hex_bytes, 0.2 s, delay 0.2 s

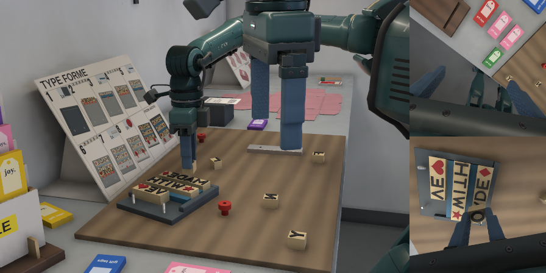R -43 339 923, 0 100 0, 21 0 98, 27. L 73 142 502, 0 100 0, -14 0 99, 110. Base. Camera 430, -1 30 95, 100 3 0

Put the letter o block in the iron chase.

7FD69F85880A808994D6A800800800800800800000800800800
